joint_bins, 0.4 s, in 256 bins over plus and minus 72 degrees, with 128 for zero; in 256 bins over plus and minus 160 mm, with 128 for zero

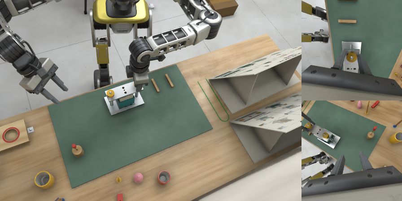R joints 93 58 -73 88 -74 82 -28, 525 -250 190, 27 45 -85, 86 -51 0, 44. L joints 99 16 -89 85 -82 94 164, 461 26 120, 0 0 -100, 100 10 0, 38. Torso joints 323. Base. Camera 949 -64 959, -44 14 -89, 12 99 10

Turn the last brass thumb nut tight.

128 128 128 128 128 128 128 101 128 128 128 128 128 128 128 1 128 128 128 128
